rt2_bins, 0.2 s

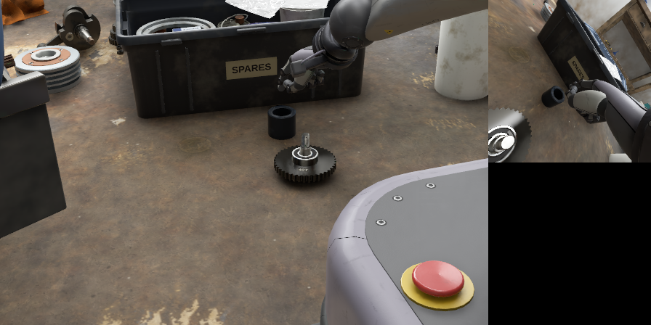R 690 25 80, 12 2 -99, 98 17 12, 0, tips 28 67 79, 24 93 101, 5 34 54, -9 31 51. Camera -249 353 561, 84 -20 -51, -26 -97 -4

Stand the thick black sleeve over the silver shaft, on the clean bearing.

0 127 128 117 128 128 128 254 128 128 128 128 128 128 128 128 128 128 129 127
